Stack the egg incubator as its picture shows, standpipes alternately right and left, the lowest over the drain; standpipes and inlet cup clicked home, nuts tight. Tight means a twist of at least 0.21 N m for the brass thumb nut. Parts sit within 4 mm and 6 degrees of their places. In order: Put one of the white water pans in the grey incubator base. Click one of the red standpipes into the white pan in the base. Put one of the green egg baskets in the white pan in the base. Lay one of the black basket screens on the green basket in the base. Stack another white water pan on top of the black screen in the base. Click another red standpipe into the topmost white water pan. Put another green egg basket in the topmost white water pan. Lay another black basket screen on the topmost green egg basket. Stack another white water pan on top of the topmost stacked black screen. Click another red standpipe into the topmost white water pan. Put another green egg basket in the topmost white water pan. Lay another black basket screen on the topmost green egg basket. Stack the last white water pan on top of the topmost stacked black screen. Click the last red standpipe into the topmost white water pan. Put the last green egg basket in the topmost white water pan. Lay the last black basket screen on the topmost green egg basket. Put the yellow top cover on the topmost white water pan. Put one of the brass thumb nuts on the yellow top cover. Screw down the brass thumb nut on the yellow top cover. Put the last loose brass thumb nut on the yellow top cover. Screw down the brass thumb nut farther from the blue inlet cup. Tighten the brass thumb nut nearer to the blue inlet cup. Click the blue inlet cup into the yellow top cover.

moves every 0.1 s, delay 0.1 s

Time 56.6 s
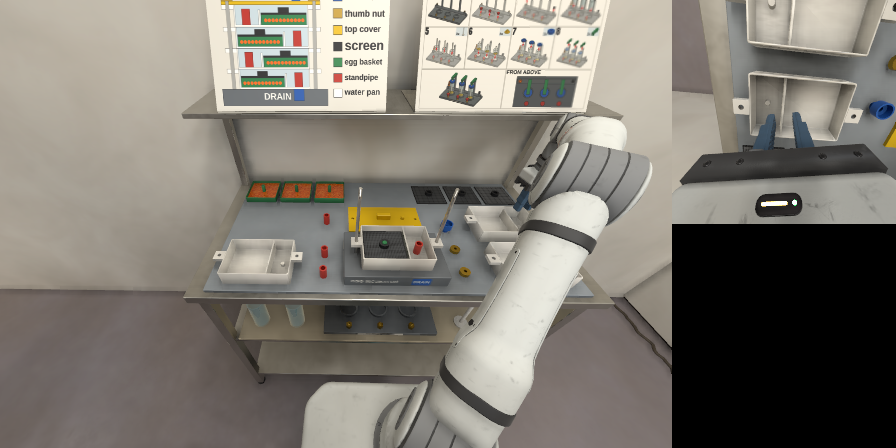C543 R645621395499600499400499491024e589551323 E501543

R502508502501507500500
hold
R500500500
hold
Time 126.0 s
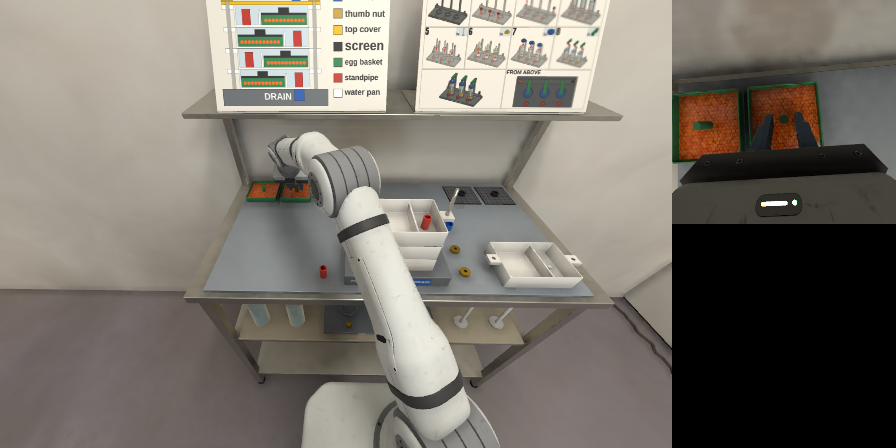C543 R469634443501587550600500499030e508556334 E501543

R500502501
hold
R500500500500500500470
hold
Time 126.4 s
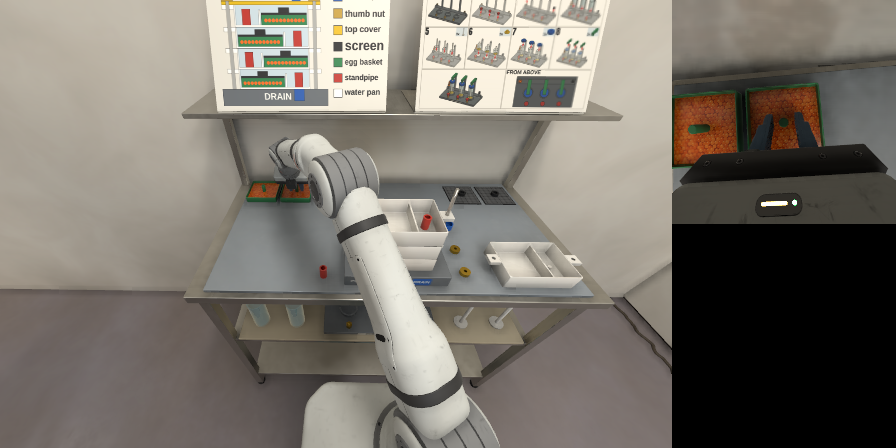C543 R469635444501587550600500499029e508557335 E501543

hold
hold
hold
hold
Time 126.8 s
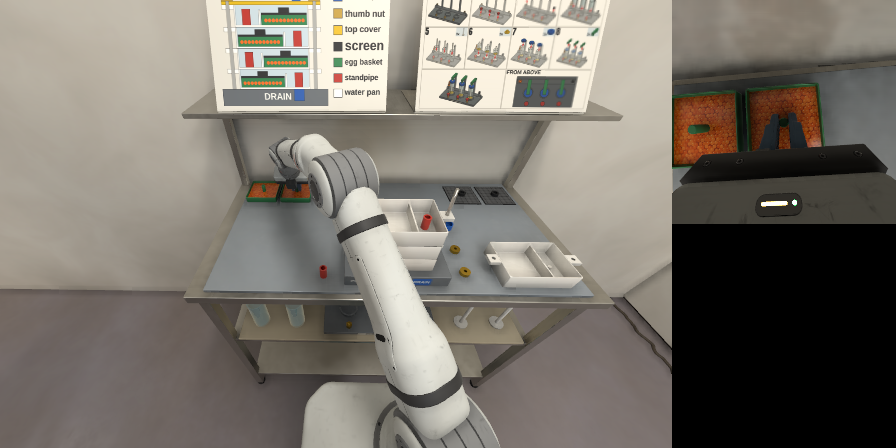C543 R469635444501587550600500499012e508557335 E501543

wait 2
R501490499501500500500
R503481497
R509475490502500500500
R516475483503500500500
R521477478504500500500
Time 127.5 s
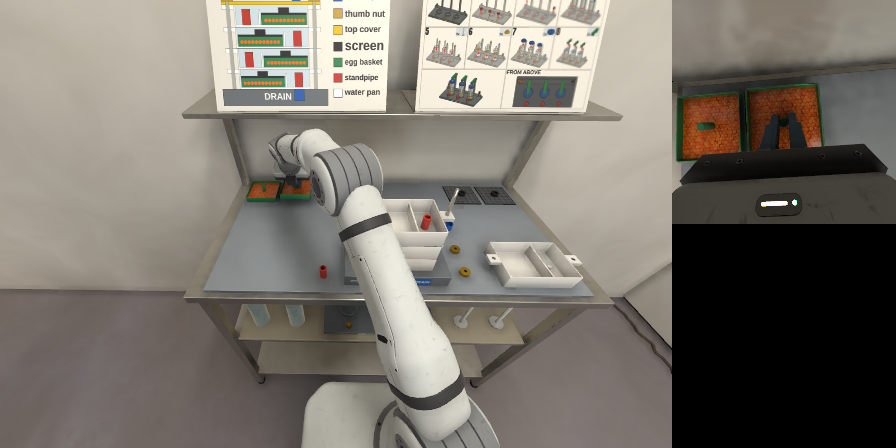C543 R471628441501586551600500499012e511550330 E501543

R521479477503500500500
R514487484
hold
R500500500500500500500
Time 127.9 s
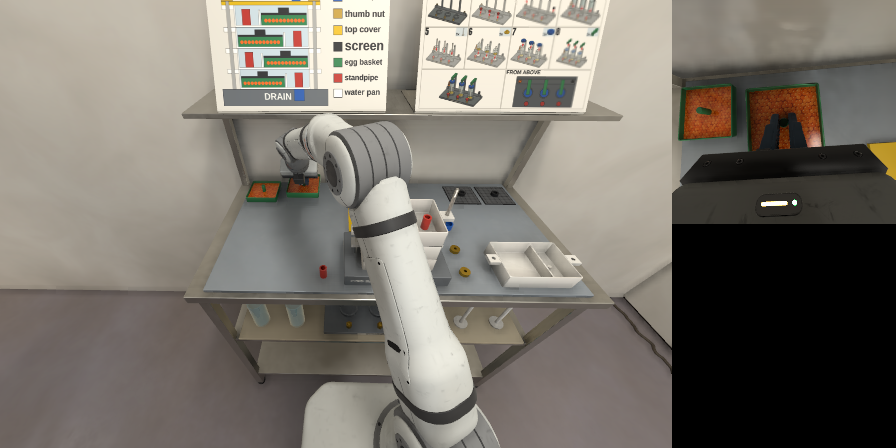C543 R478621434500584555600500499012e515542323 E501543

hold
hold
hold
hold
